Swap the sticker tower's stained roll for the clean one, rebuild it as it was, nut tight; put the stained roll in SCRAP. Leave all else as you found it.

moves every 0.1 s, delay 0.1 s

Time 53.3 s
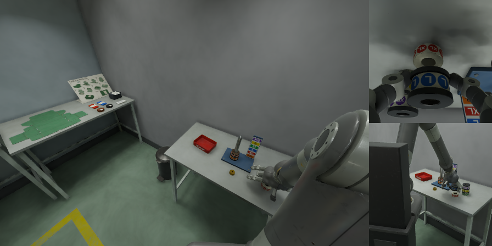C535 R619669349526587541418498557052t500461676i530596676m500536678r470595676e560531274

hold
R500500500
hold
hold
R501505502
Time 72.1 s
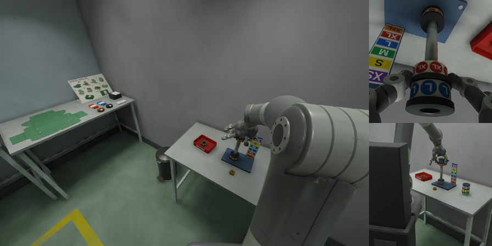C535 R589634401516587546405501531047t500463675i530600674m500533677r470595677e550532283

R500518500
R500518500
R500521500
R500523499
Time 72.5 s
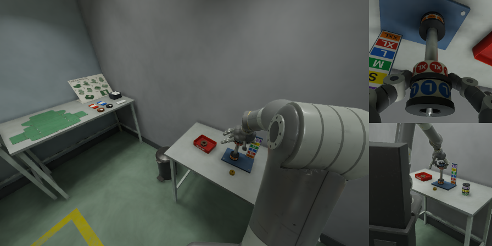C535 R589642401516587546405501531047t500463675i530600674m500533677r470595677e551534287

R500526499
R500529500
R500530500
R500529499
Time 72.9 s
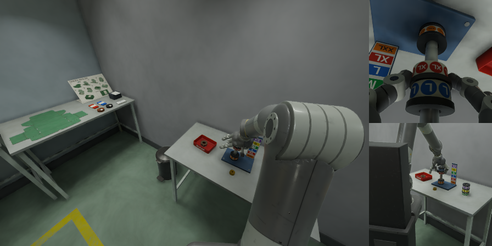C535 R589656401516587546405501531047t500463675i530600674m500533677r470595677e553537294

R500523500
R500517500
R500512499
R500508499
